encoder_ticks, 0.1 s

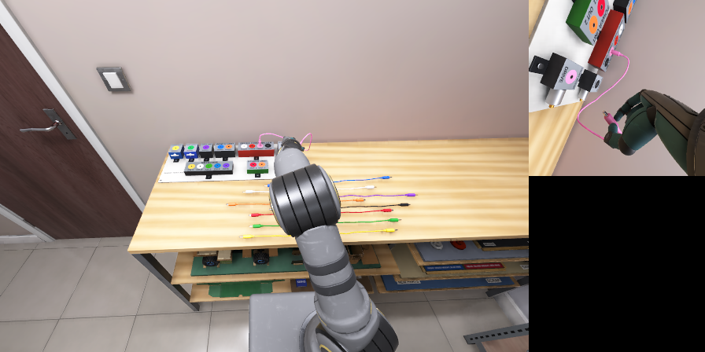R joints -39 34 -37 101 47 -17 -90, 649 -2 138, 51 -72 -47, 83 56 3, 2, tips 15 28 91, 15 48 92, 5 38 53. Torso joints 548. Base. Camera 19 156 645, 68 -3 -73, -4 -100 0
1599,2432,1629,3203,2579,1853,1029,2,15,28,91,15,48,92,5,38,53,548,0,0,2048

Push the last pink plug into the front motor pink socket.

1592,2513,1686,3206,2522,1693,1094,0,16,36,87,16,42,89,5,37,53,548,0,0,2048
